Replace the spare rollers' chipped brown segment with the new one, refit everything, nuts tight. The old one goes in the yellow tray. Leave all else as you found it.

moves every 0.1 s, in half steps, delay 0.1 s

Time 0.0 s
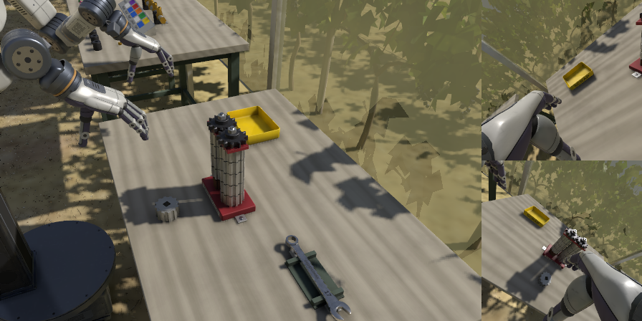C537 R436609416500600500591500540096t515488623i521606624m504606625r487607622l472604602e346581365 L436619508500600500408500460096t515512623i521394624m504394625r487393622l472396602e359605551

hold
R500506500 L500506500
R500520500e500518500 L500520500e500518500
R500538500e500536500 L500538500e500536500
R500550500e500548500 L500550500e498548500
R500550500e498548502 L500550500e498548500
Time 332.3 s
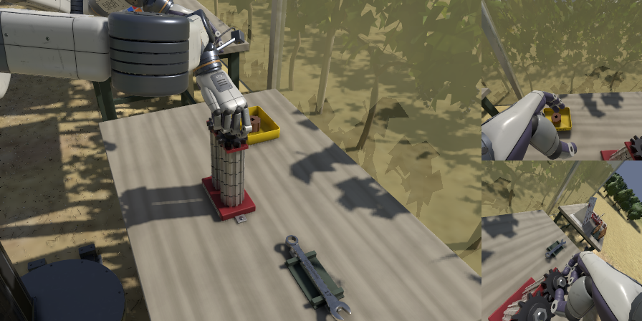C537 R496614427500600500563500422015t517526606i517569607m506543571r490540562l478540555e473545368 L478595493536582456422500437069t515495624i524411626m506411625r490460566l479461559e381584549

Rr500500502
Rr500500502l501500502
hold
R502500500500486500500t500501500i500499500l501499502
R502500500500450500500t501503499i501496499m500500499r500500498l501500500
R502500498500418500500t500501500i500499500m500500501r501500500l500500501
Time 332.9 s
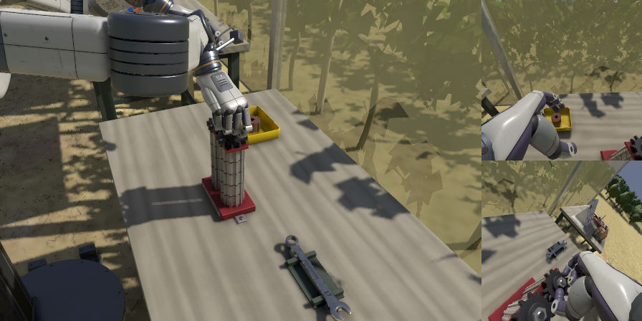C537 R497614427500600500568500427013t517527606i517567608m506543574r490540566l479539559e473545367 L478595493536582456422500437069t515495624i524411626m506411625r490460566l479461559e381584549

R502500496500402500500r501500500l500500501e480476424
R502498498500398500500t500503501i500496501r500500501
R502498500500398500500t500504500
R500500500502412500500
R502500500502448498500t500503500i501495500
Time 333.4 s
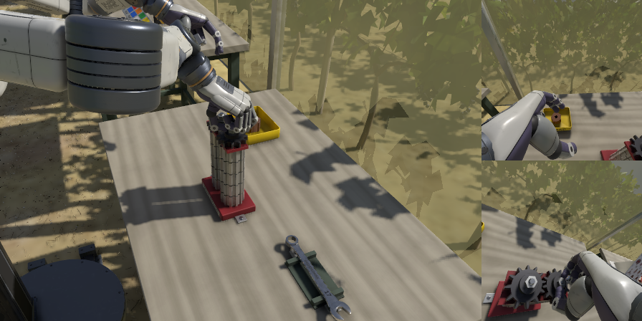C537 R497614427500600499600500501007t517531607i518562608m506543574r490540566l479539559e468541349 L478595492536582456422500437069t515495624i524411626m506411625r490460566l479461559e380584549

Ri500499500
Rt500499499i500498498
Rt501502498i501495497m500500498r500500498l500500498
R500500500500504500500t501505497i502492496m500500497r500500497
R498500500500532502500t501506497m500500497l501500497e514496529
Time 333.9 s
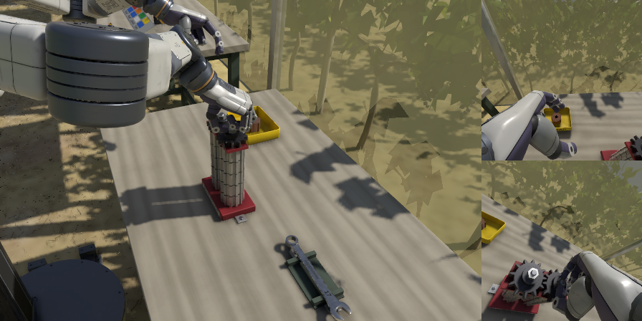C537 R497614427500600500599500515005t517531606i518560608m507543573r490540565l479539559e465541343 L478595493536582456422500437069t515495624i524411626m506411625r490460566l479461559e380584549

R496500500500568502500t501507497i501492497m500500497r500500497
R496500502500592500500m500500497r500500497l501501497e532508583
R498500502500602500500m500500497
R498500502500604500500m500500497r500500497l500500498
R498502502498600500500i502491496m500500497l500500498e520520580
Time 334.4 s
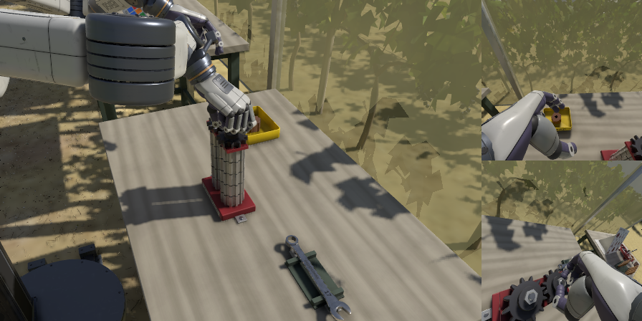C537 R497614427500600501588500453004t518532606i518560608m507543569r490540561l479540555e470543356 L478595493536582456422500437069t515495624i524411626m506411625r490460566l479461559e380584549

R498502502498570500500m500500497r500501497l500500498
R498502502498534500500
Rm500500497r500501498l500501498
hold
Rm500501498r499501498
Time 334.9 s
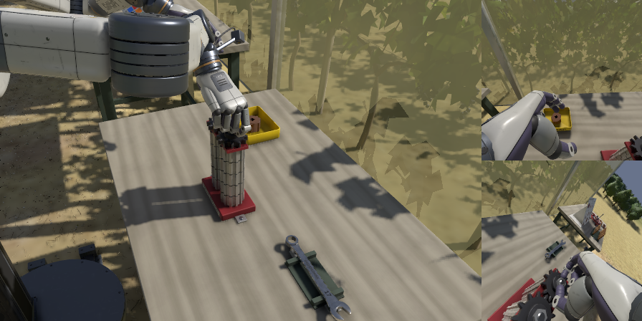C537 R496614427500600500563500422004t518533606i519560608m507543564r490541557l479541552e473546368 L478595492536582456422500437069t515495624i524411626m506411625r490460566l479461559e381584549

Rt500504498i500495497m500501500r500501499
Rt500501500i500499500m500500501r500500501l500500501
Rt500498500i500502500
R500500500t500496500i500504500
Rt500493500i500507500m500500502r500499501l500499501
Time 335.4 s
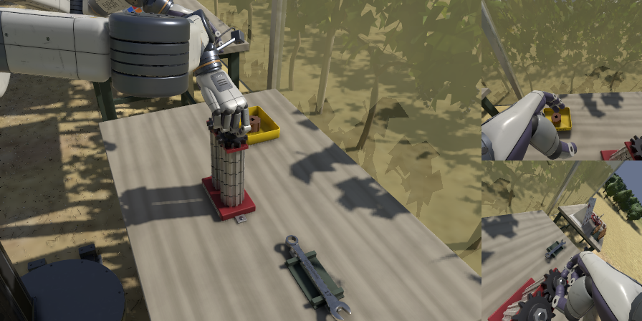C537 R496614427500600500563500422006t518532606i518562608m507544564r490541558l478541552e473546368 L478595493536582456422500437069t515495624i524411626m506411625r490460566l479461559e380584549

Rt499495501i499507500m500500506r500499504l500500502
Rt499497500i499504499m500500506l501497503
Rt499500500m500500506l501499505
Ri500499500m500500505r500500502
Ri500499500r500500502
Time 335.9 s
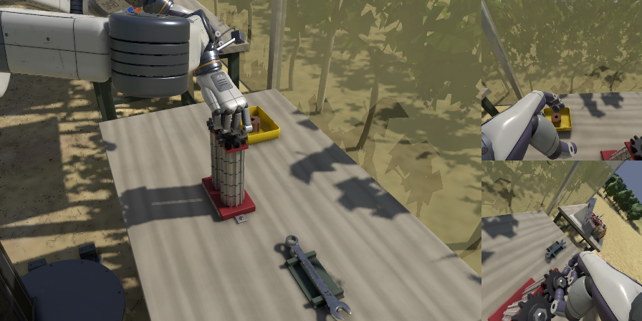C537 R496614427500600500563500422014t517526606i517568608m507543572r490540562l479539557e473546368 L478595493536582456422500437069t515495624i524411626m506411625r490460566l479461559e380584549

Rr500500502l500500502
Rr500500502l500500502
Rr500500502
Rr500500502
R500486500
R500468500e500474498 Le500500500
R500454500e500456502
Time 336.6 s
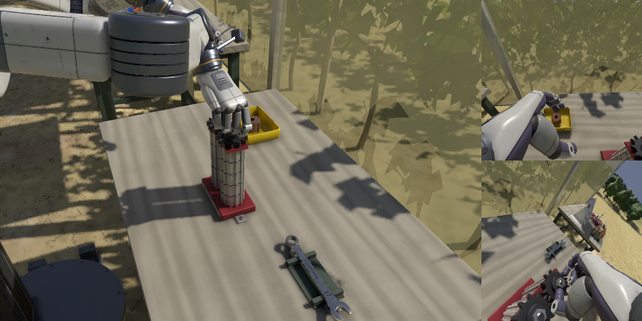C537 R496612427500600500563500422014t517526606i517568608m507543574r491540566l479539560e473545368 L478595493536582456422500437069t515495624i524411626m506411625r490460566l479461559e380584549

R500456500e498446500
R500470500e498460500
hold
hold
R500502500
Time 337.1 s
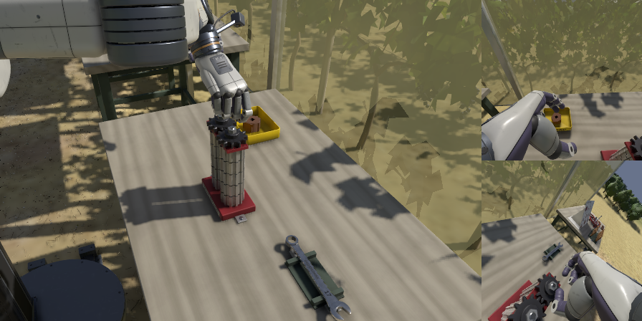C537 R496605427500600500563500422014t517526606i517568608m507543574r491540566l479539560e473536368 L478595493536582456422500437069t515495624i524411626m506411625r490460566l479461559e381584549

hold
R500500500500486500500
R500502502500446500500
R502504500500408500500e483486432
R500504498500388500500
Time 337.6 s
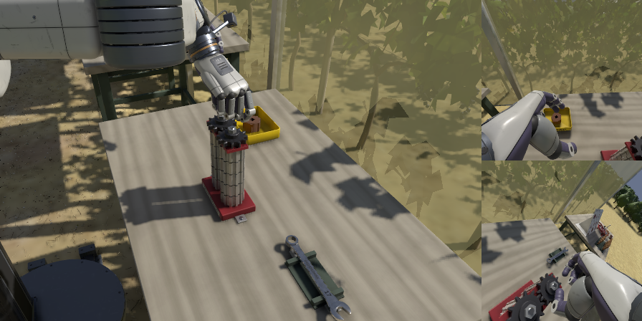C537 R497605428500600500579500439014t517526606i517568608m507543574r491540566l479539560e472536365 L478595493536582455422500437069t515495624i524411626m506411625r490460566l479461559e380584549

R500504500502380500500
R500504500502376500500e455498388
R502504500500378500500
R502502502500390500500
R500504502502398500500e466490447
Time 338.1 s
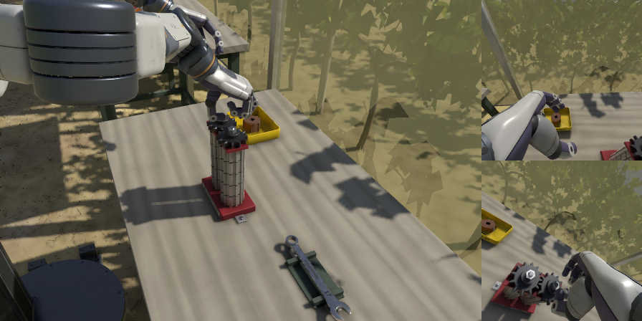C537 R497607428500600499594501535014t517526606i517568608m507543574r491540566l479539560e464534342 L478595492536582456422500437069t515495624i524411626m506411625r490460566l479461559e380584549

R502502500502412500500
R502500500502424500500
R502502500502432500500
R502502500502434500500
R504502500502434500500e502524498
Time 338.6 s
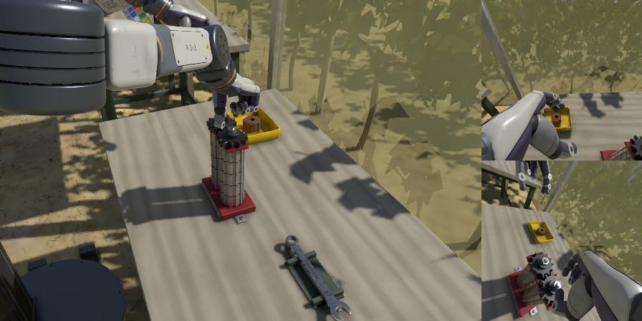C537 R497607428500600499550501587014t517526606i517568608m507543574r491540566l479539560e459532334 L478595493536582456422500437069t515495624i524411626m506411625r490460566l479461559e380584549

R504502502502432500500e506548500
R502504502502430500500e510564505
R500502500500424500500e515570519 Le500498500
R500504500500406500500
R500508500500396500500
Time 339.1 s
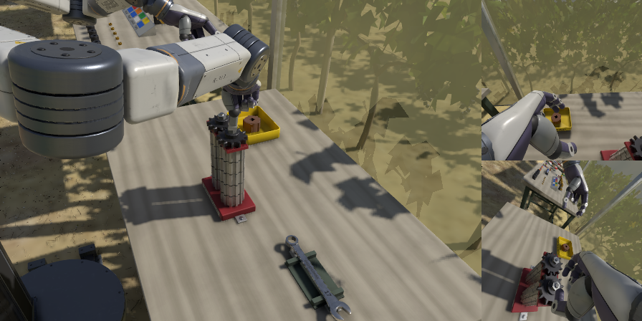C537 R497608428500600499482501598014t517526606i517568608m507543574r491540566l479539560e462546337 L478595492536582456422500437069t515495624i524411626m506411625r490460566l479461559e380584549

R502514504502404500500
R502524504500428500500
R500528502500460500500
R498526498t500505500i500495500
R500516498
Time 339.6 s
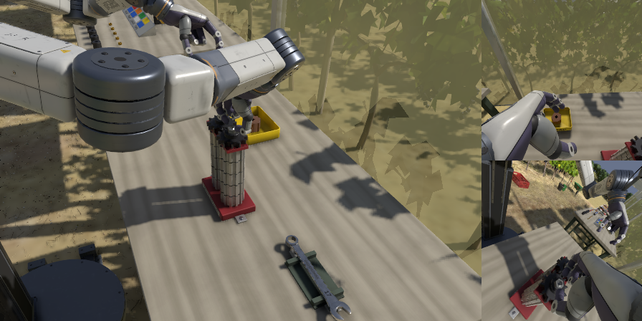C537 R497613428499600500436499576013t517527606i517567608m507543574r491540566l479539560e467552349 L478595493536582456422500437069t515495624i524411626m506411625r490460566l479461559e380584549

Ri500495500
Ri501495500
Ri500495500
Rt500496500i500495500
Rt500500499i500499499
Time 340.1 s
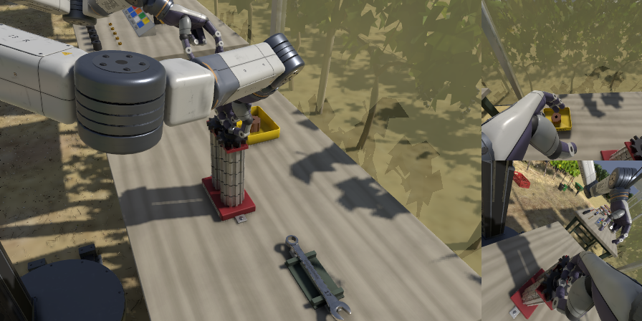C537 R497614428500600500436500577006t517531607i518560608m507543574r491540566l479539560e467552349 L478595493536582456422500437069t515495624i524411626m506411625r490460566l479461559e380584549

Rt501504498i501497498m500500498r499500498l500500498
Rt501508497i501494496m500500497r500500497
Rm500500497l501500497
Rt500507497i501491496m500500497r500500497
Rm500500497r500500497l501501497
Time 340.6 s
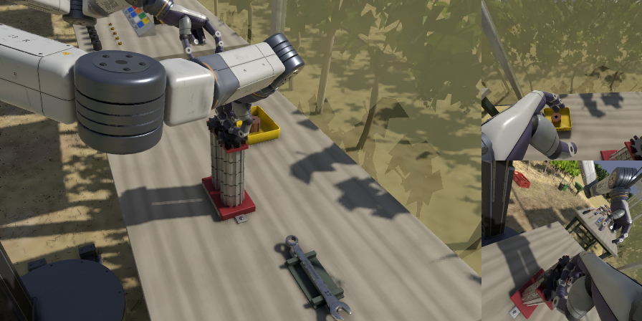C537 R497614428500600500436500577004t518532606i518560608m507543571r490540563l479539557e467552349 L478595493536582456422500437069t515495624i524411626m506411625r490460566l479461559e380584549

Rm500500497
Rm500500497r500500497l500500498
Rm500500497l500500498
R500500500500502500500m500500497r500501497l500500498
R500500500500532500500
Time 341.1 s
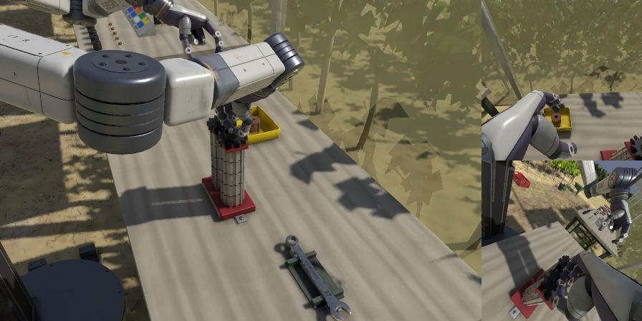C537 R497614428500600500436500577004t517532606i518560608m507543566r490540559l479540554e467552349 L478595493536582456422500437069t515495624i524411626m506411625r490460566l479461559e380584549

R500502498500574498500m500501498l500501498
R500502498500596500500m500501498r499501499e464478425
R500500498500598500500
R500502498500590500500e475466456
R500502498500582500500t501506497m500501499r500501499l500501499
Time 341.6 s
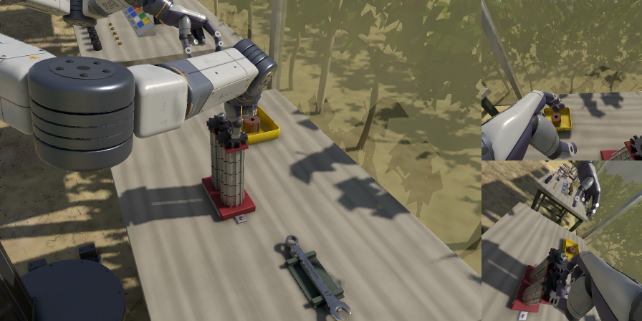C537 R498614428500600499502501600005t517532606i518560608m507544563r490541557l478541552e460547335 L478595493536582456422500437069t515495624i524411626m506411625r490460566l479461559e381584549

R500502498500574500500
R498502498500572500500e491476487
R498502498500570500500
R498502498500570500500
R498502498500572500500
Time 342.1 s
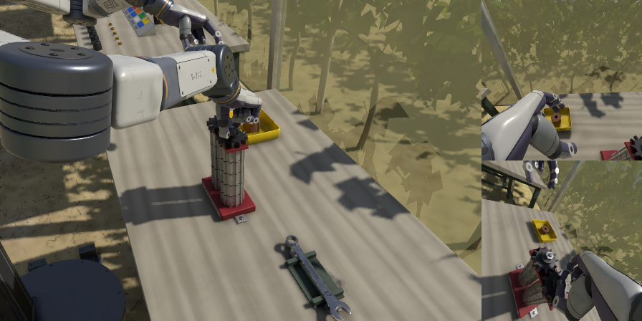C537 R498614427500600500555500584005t517532606i518560608m507545563r490542556l478542551e458543332 L478595493536582456422500437069t515495624i524411626m506411625r490460566l479461559e380584549

R498502498500580500500
R498502498498594500500e525510536
R498502500498604500500
R498502500498612500500
R496502500498614500500e545516592
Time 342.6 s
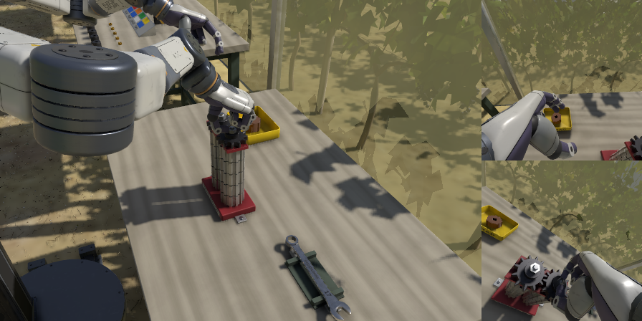C537 R497614427500600501597500523005t517532606i518560608m507545563r490542556l478542551e462545338 L478595493536582456422500437069t515495624i524411626m506411625r490460566l479461559e381584549

R496502500498616500500
R496502500498616502500e536518605
R496502500498616502500e528516599
R496500502496592502500e520500580
R496500500496550502500
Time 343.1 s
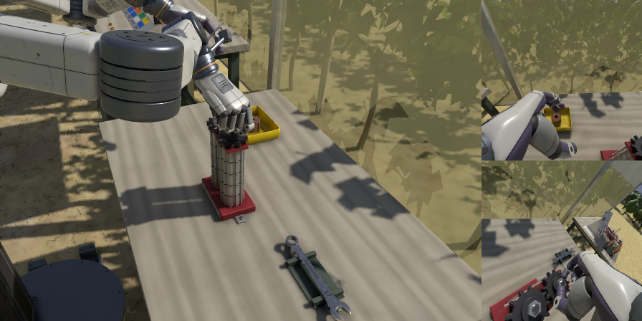C537 R497614427500600501574501433005t516532606i518561609m507545563r490542556l478542551e471550361 L478595493536582456422500437069t515495624i524411626m506411625r490460566l479461559e380584549

hold
hold
hold
R500500500500500500500
hold
hold
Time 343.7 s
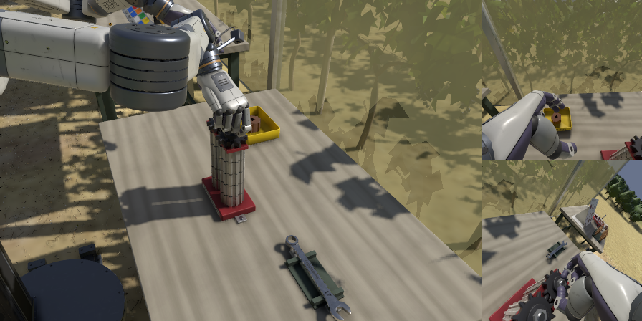C537 R497614427500600501565500424006t515532606i518561609m507545563r490542556l478542551e472549366 L478595493536582456422500437069t515495624i524411626m506411625r490460566l479461559e380583549

hold
Rt503505497i502492495r500501500
Rt501502499i500496498
Rt500499500i500501500r500499500
Rt500497501i500503500r500499500
Rt500495501i499505500
Rt501493500i499508499m500499504r500499504l500499503
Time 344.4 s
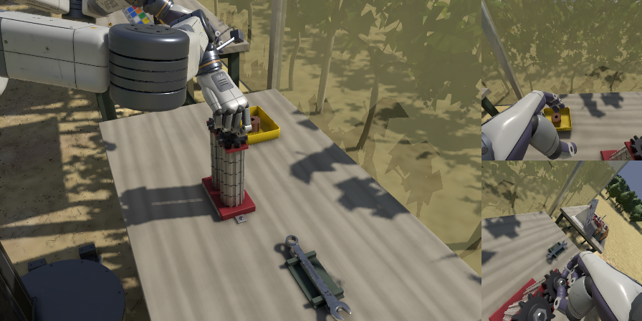C537 R497614427501600501565500424008t515530607i518563609m507545563r490542556l478542551e472549366 L478595493536582456422500437069t515495624i524411626m506411625r490460566l479461559e380583549

Rt501496499i499505499m500498507r500499503
Rt502499499i500502499m500499508r500499507l501498506
Rm500499507l500499504
Rl500500503
Rm499500503r500500502l500500502
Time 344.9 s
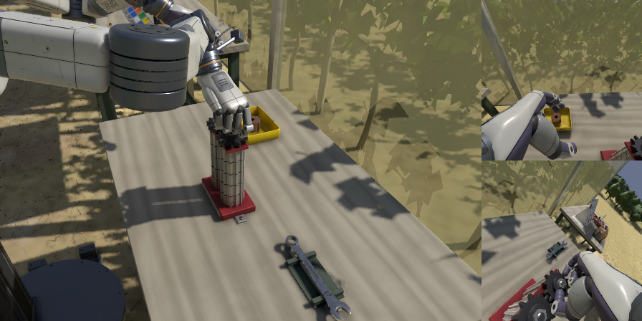C537 R497614427500600501565500424015t517526606i517568608m507544571r490540563l478540556e472549366 L478595493536582456422500437069t515495624i524411626m506411625r490460566l479461559e380583549

Rr500500502
Rr500500502
Rm500500501l501500501
R498492500
R498476500498502502500e502474500
R498462500l500499501e504452504
